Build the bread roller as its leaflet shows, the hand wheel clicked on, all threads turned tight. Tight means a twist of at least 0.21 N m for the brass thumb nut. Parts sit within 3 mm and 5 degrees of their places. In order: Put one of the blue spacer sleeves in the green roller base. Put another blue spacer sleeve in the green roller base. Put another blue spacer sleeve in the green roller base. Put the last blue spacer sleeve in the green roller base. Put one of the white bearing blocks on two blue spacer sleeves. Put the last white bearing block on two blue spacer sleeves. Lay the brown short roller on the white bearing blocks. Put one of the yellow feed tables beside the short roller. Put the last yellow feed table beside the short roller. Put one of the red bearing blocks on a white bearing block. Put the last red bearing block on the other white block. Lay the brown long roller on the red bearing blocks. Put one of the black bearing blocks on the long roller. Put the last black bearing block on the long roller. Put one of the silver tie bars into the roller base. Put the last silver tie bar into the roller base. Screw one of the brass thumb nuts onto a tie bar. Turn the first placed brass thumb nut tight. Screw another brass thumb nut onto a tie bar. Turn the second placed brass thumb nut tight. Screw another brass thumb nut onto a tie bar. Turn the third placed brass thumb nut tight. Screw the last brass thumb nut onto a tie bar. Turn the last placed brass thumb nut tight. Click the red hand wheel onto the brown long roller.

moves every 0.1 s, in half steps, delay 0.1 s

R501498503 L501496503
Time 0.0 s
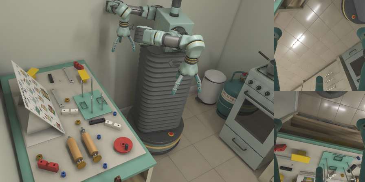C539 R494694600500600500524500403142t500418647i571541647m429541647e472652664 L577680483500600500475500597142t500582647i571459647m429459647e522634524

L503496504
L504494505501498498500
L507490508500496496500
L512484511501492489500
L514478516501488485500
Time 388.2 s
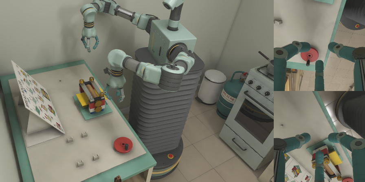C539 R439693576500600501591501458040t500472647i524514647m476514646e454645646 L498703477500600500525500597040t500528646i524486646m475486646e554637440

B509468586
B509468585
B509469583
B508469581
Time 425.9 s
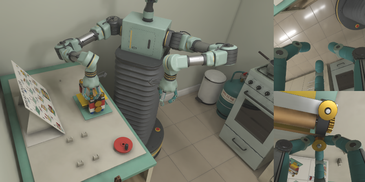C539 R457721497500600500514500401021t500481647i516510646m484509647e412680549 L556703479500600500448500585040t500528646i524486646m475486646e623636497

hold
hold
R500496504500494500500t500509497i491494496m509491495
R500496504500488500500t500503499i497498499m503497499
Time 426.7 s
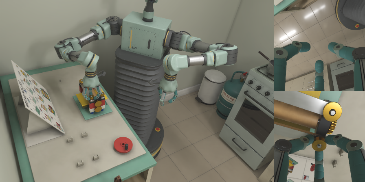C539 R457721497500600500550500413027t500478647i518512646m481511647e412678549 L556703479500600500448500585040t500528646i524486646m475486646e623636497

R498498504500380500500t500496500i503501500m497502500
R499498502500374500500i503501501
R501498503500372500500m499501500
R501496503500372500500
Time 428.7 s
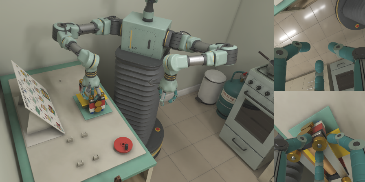C539 R457721497499600500406499533034t500475647i521513647m479512647e411651550 L556703479500600500448500585040t500528646i524486646m475486646e623637497

R499496502501372498500
R501496503501380498500
R500498504500416500500
hold
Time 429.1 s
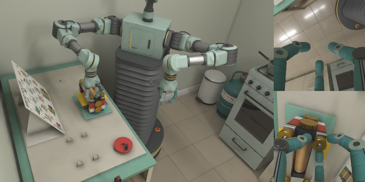C539 R457721497500600500408500460034t500475647i521513647m479512647e411647550 L556703479500600500448500585040t500528646i524486646m475486646e623637497

R498498504500488500500
R499498502
hold
R501498503t500505500i497497500m503498500
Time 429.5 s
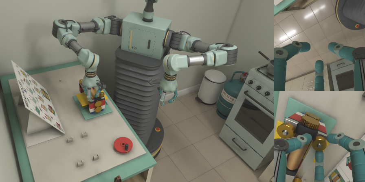C539 R457721497500600500409500458034t500475647i521513647m479512647e411647550 L556703479500600500448500585040t500528646i524486646m475486646e623637497

R501498503500504500500i496497500m504498500
R501498503500512500500t500506500i496497500m504498500
R501498503500530500500t500506500i495497500m504497500
R501498503500552500500t500501500i495497500m504497500
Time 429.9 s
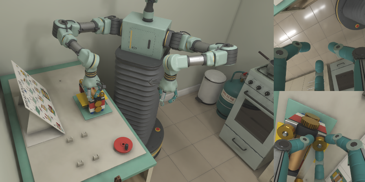C539 R457721497500600500407500465024t500481647i518510647m482511647e411647549 L556703479500600500448500585040t500528646i524486646m475486646e623637497

R498498504500582500500t500503499i497499499m502498499
R498498504500606500500t500506497i492496496m507495496
R500498504500620500500t500511495i486494492m512492493
R500498504499626502500t500512495i484494492m513491493
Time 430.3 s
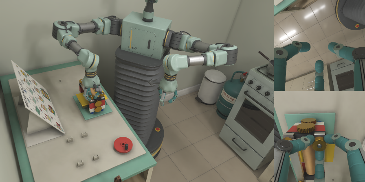C539 R457721497500600500402500522022t500482647i517508647m484510646e411650550 L556703479500600500448500585040t500528646i524486646m475486646e623637497

R500496504499628502500t500511495
R500496504500628500500
R500496504500628500500
R500496504500628500500e500534496
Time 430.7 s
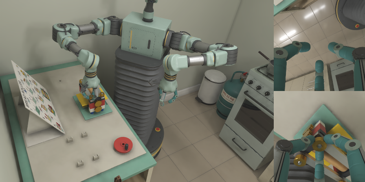C539 R457721497500600501456499590021t500482647i517508647m484510646e410654550 L556703479500600500448500585040t500528646i524486646m475486646e623637497

R500496504500628500500
R502496505500628500500
R503496504500628500500
R503496504500628500500
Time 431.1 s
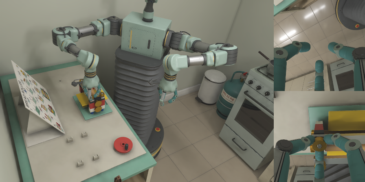C539 R457721497500600500523499597021t500482647i517508647m484510646e409660550 L556703479500600500448500585040t500528646i524486646m475486646e623636497

R503496504500628500500
R503496504499628502500i484497493
R501496503500628500500
R501496503500624500500m511489493
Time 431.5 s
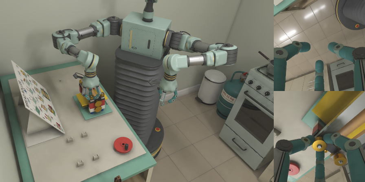C539 R457721497500600500585500552021t500482647i518507647m485512646e409664550 L556703479500600500448500585040t500528646i524486646m475486646e623637497

R501496503500600500500i482499493m509488494
R501498503500474500500m508485494
hold
Rm506485494
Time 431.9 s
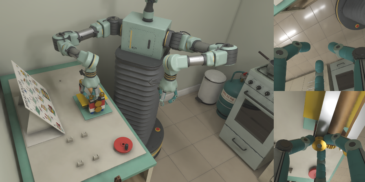C539 R457721497500600500592500540021t500481647i515510646m485510646e409665550 L556703479500600500448500585040t500528646i524486646m475486646e623637497

Ri486495493m509487493
hold
R500498500500504500500t500516493i485491491m516487490
R500498500500516500500t500522488i478486484m523483483
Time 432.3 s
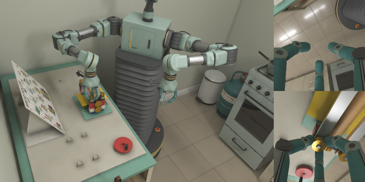C539 R457721498501600500589499545021t500481647i514511646m483509646e409665550 L556703479500600500448500585040t500528646i524486646m475486646e623637497

R500498500500528500500
R500496500500536500500i478486484m523482483
R499496502499538502500m521481484
R499496502500538500500
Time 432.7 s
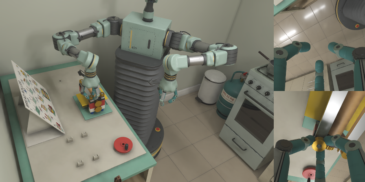C539 R457721497500600500597500525020t500482646i516509646m487512645e410666550 L556703479500600500448500585040t500528646i524486646m475486646e623637497

R499496502500538500500i475487484m519478484
R498496504500538500500
R500496504500536500500i473489484m516477485
R500496504500528500500
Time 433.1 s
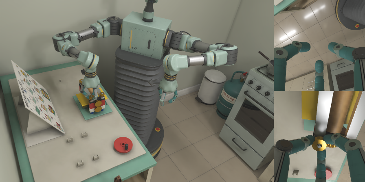C539 R457721497500600500600500506020t500482647i517507646m488512645e410667550 L556703479500600500448500585040t500528646i524486646m475486646e623637497

R498496504500522500500i473490484m516476485
R498496504500516500500
R500496504498514499500m515475484
R500496504498514499500
